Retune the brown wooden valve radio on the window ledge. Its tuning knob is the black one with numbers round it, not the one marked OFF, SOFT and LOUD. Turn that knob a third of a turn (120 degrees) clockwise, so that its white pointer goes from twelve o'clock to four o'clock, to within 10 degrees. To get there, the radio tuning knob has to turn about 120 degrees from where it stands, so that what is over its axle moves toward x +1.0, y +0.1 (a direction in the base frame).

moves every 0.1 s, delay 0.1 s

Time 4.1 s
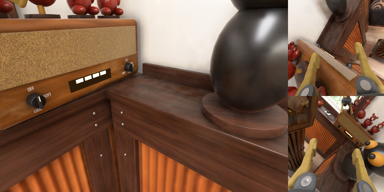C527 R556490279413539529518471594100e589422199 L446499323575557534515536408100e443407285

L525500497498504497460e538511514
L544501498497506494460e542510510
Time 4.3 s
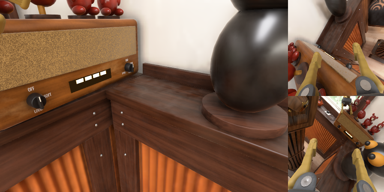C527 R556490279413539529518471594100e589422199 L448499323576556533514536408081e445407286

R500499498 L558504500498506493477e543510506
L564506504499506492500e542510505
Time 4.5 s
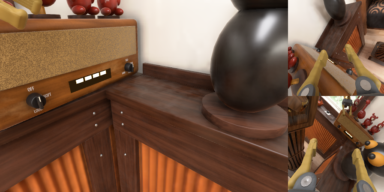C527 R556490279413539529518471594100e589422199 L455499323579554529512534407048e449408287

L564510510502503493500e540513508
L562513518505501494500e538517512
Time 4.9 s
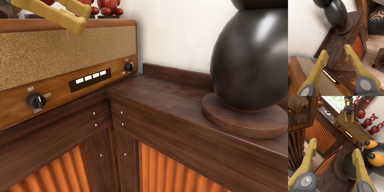C527 R556490279413539529518471594100e589422199 L476503328583548527511535407048e459411288

L546523543511489498500e537528520
L539523550511486500500e537530520
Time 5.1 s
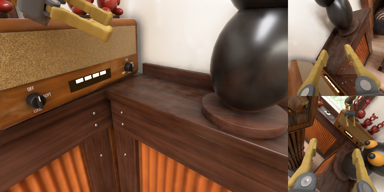C527 R556490279413539529518471594100e589422199 L485506334583545533514540409048e464413290

L531520557509482501500e536529516
L523516562506479502500e534527511
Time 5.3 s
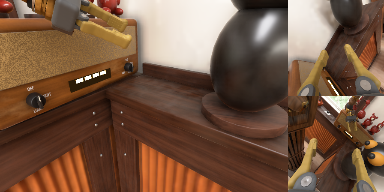C527 R556490279413539529518471594100e589422199 L492510342580543541521545413048e469417293

L516510562501478503500
L510503558496478505500
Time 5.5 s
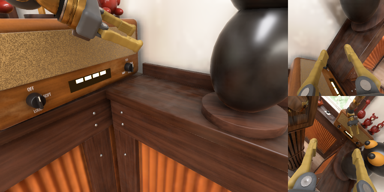C527 R556490279413539529518471594100e589422199 L495513352575543551530548417048e473421295

L506498550491480507500
L504495541487482509500
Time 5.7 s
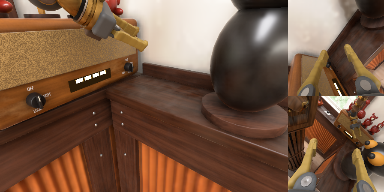C527 R556490279413539529518471594100e589422199 L497514361567546558538546420048e476422294

L502493533485484512500
L502492526485486515500
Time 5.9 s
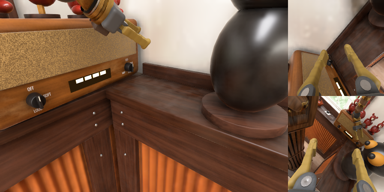C527 R556490279413539529518471594100e589422199 L498513368560554560543542420048e478421292

L501493521487488518500
L499495515489490520500e498500503
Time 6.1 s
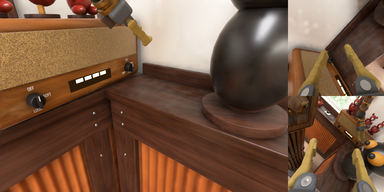C527 R556490279413539529518471594100e589422199 L499513372551563558545538419048e478419289

L498496513493491521500e502505506
L497495513497493521500
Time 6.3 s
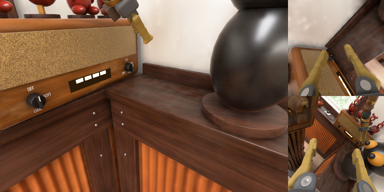C527 R556490279413539529518471594100e589422199 L499512375540572556545537419048e477417287

L497495511500495517500
L497496507501497513500e528521505
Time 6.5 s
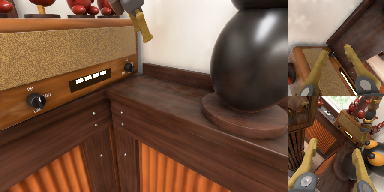C527 R556490279413539529518471594100e589422199 L499511377529578556544541420048e477417286

L496499503e529522505
L496500500501499504500e526521507
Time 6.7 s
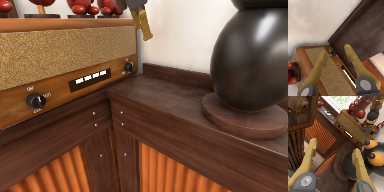C527 R556490279413539529518471594100e589422199 L499510379523579557542544421048e478417285

Le522520508
hold
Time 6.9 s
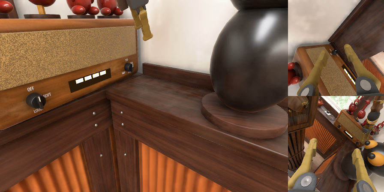C527 R556490279413539529518471594100e589422199 L499510379521580557541545421048e480418285

hold
hold
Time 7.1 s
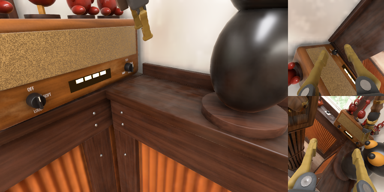C527 R556490279413539529518471594100e589422199 L499510379521580557541546421048e481418285

hold
hold
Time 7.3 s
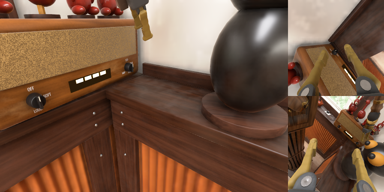C527 R556490279413539529518471594100e589422199 L499510379521580557541546421048e481418285

L496500497
hold
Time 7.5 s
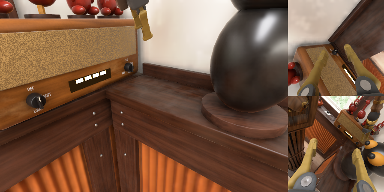C527 R556490279413539529518471594100e589422199 L499510379521580557541546421048e481418285

L496500497
hold
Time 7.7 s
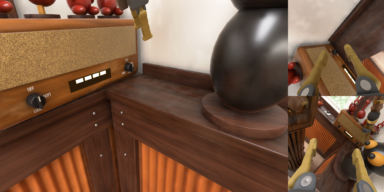C527 R556490279413539529518471594100e589422199 L499510379521580557541546421048e481418285

hold
hold
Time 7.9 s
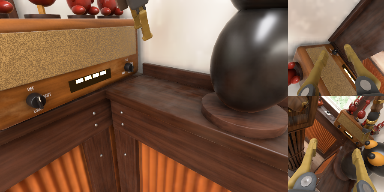C527 R556490279413539529518471594100e589422199 L499510379521580557541546421048e481418285

L496501497500500500500
L496503496500502502500
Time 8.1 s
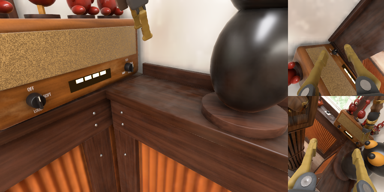C527 R556490279413539529518471594100e589422199 L499510379521580557541546421048e481418285

L496505495500505504500e513517512
L496508494500509507500e511517514
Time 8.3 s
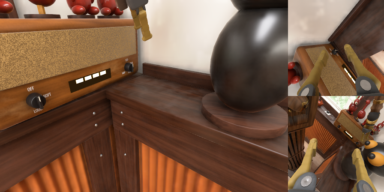C527 R556490279413539529518471594100e589422199 L499511379521580556540546421048e481418284

L496510493499512509500e510517515
L496512491499516512500e513518515
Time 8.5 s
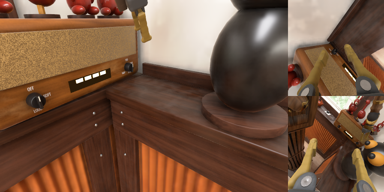C527 R556490279413539529518471594100e589422199 L499512378520581555534547419048e480418285

L496514490499520515500e514519515
L495516489499523517500e514520516
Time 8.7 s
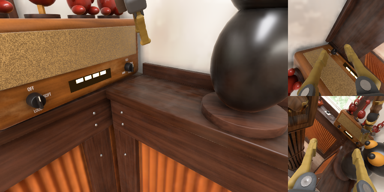C527 R556490279413539529518471594100e589422199 L499514377520583553523548416048e479418286

L494518488498527520500e514521517
L492519488498530521500e514521517
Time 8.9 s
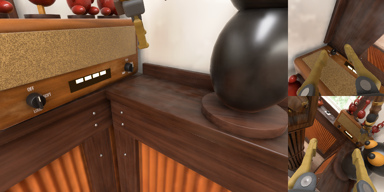C527 R556490279413539529518471594100e589422199 L498517375518585550507549413048e478418287

L490519488498533523500e513522518
L489519488498536524500e511522519
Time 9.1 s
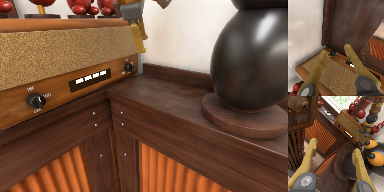C527 R556490279413539529518471594100e589422199 L498520374516588546486548413048e478419289

L489519489498538526500e510522519
L488518490499541527500e509521520
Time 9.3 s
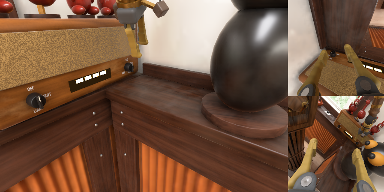C527 R556490279413539529518471594100e589422199 L496523372512590542463543418048e477419290

L486517493499543527500e507521521
L486516495499545527500e505521522
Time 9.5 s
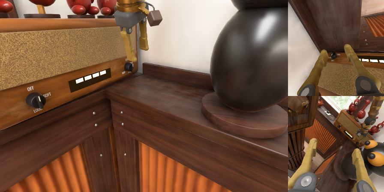C527 R556490279413539529518471594100e589422199 L495526371508592538439535429048e477420292

L486514497500547528500e504521522
L487512500500548528500e502521522
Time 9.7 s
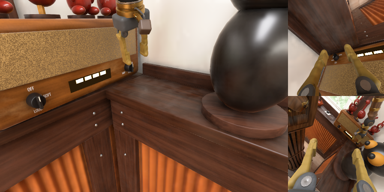C527 R556490279413539529518471594100e589422199 L493529370503593536419524447048e476422294

L488510503501549528500e501521522
L489508507502549527500e500522523
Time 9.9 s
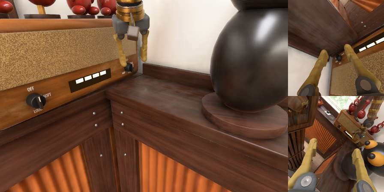C527 R556490279413539529518471594100e589422199 L491531370499593536405510471048e476423296

L491506509502549527500e499521523
L493504512503548526500e498521523
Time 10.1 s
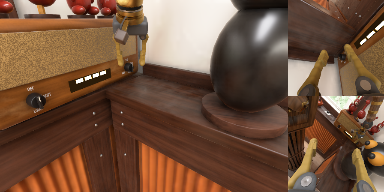C527 R556490279413539529518471594100e589422199 L489533371495593537400495498048e475424297

L496503513504547526500e497521523
L499502515505546525500e496522522
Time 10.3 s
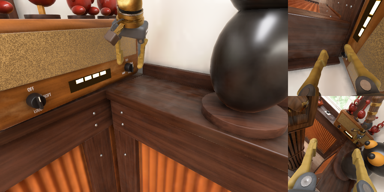C527 R556490279413539529518471594100e589422199 L488533373492591540405481524048e474425299

L501500515505545524500e495521522
L504499516505543523500e494521522
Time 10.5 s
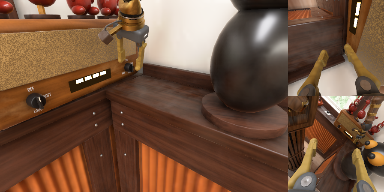C527 R556490279413539529518471594100e589422199 L488534376490589545417468546048e473426301

L506498515506541522500e494521522
L507498515507539520500e493521522
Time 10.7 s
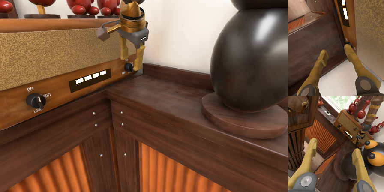C527 R556490279413539529518471594100e589422199 L489534379490587549435457563048e472427302

L508497513507536518500e491521522
L509496512507533517500e489520522
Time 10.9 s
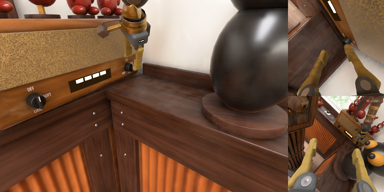C527 R556490279413539529518471594100e589422199 L490534382491584554455449573048e471428303

L509496510507530516500e488520522
L508496509506526514500e489520521
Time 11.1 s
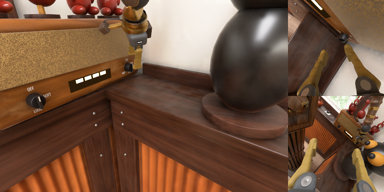C527 R556490279413539529518471594100e589422199 L492533384494581558474443578048e470428305

L507497507506523512500e492520519
L506497506505519510500e496520517
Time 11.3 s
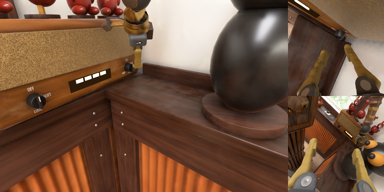C527 R556490279413539529518471594100e589422199 L493532386496579561490439579048e467429306

L505498503505515507500e499519515
L503498502504511506500e502518513
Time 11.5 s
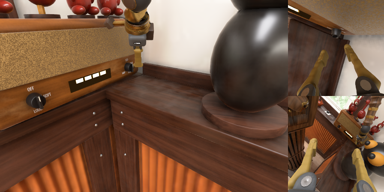C527 R556490279413539529518471594100e589422199 L495532388498578563502437578048e465430308

L501499500503508504500
hold
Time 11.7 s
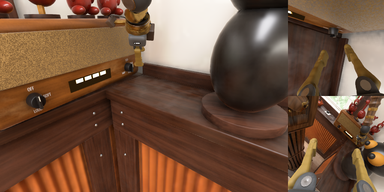C527 R556490279413539529518471594100e589422199 L496531388500576565509436576048e464430309

hold
hold
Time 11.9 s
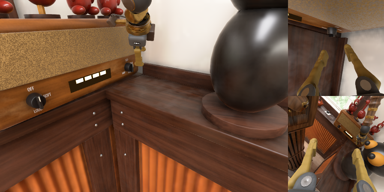C527 R556490279413539529518471594100e589422199 L496531389500576565511435575048e464430309

hold
L495505498503497501500
L493509500507494502500
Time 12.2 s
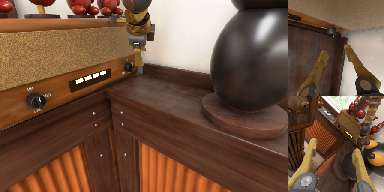C527 R556490279413539529518471594100e589422199 L496531389500576565512435575048e463430309

L491514504512490503500
L491517506516487504500
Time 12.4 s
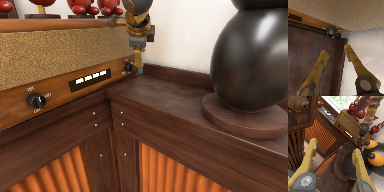C527 R556490279413539529518471594100e589422199 L496532389498574567510433574048e465432309

L490518508519485504500
L490518508520485504500
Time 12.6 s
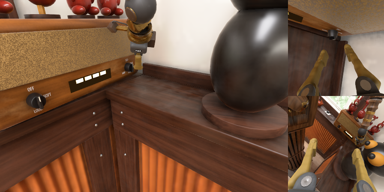C527 R556490279413539529518471594100e589422199 L495535391492569572507428569048e468435310

L490515508520485505500
L489513508520484505500
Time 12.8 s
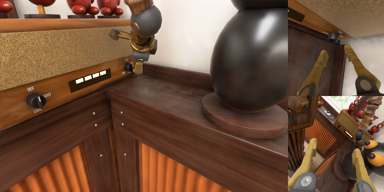C527 R556490279413539529518471594100e589422199 L493538392484561578503421562048e474440311

L489511508520484505500
L488510508520484505500
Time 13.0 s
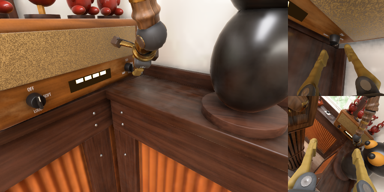C527 R556490279413539529518471594100e589422199 L492540394476551582501415553048e480446312

L488507508520484505500
L487505507520484505500
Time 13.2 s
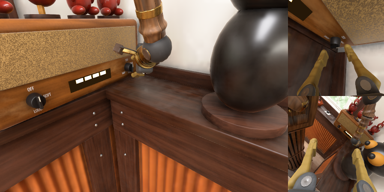C527 R556490279413539529518471594100e589422199 L490542396467541585499410543048e485453312

L488503505519485505500
L489501504517487504500
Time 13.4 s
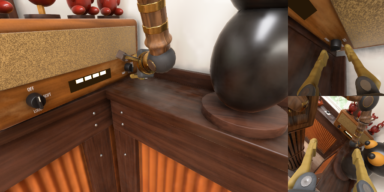C527 R556490279413539529518471594100e589422199 L489543398458531585498406533048e488461312

L491500502513490503500
L493499501509493502500
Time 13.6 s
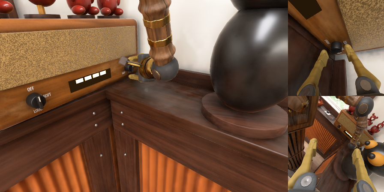C527 R556490279413539529518471594100e589422199 L487544399451521584498403524048e490468312

hold
hold
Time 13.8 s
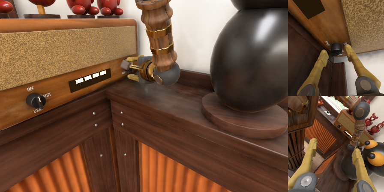C527 R556490279413539529518471594100e589422199 L486544399446516583499402518048e491472312

hold
L499498497500500500467
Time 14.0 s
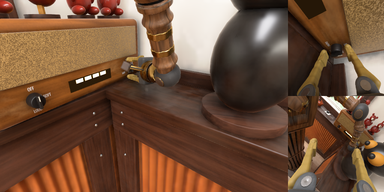C527 R556490279413539529518471594100e589422199 L486544400445514582499401516048e491473312

hold
hold
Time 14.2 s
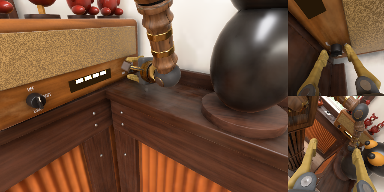C527 R556490279413539529518471594100e589422199 L485544400445514582499401516047e491473312

hold
hold
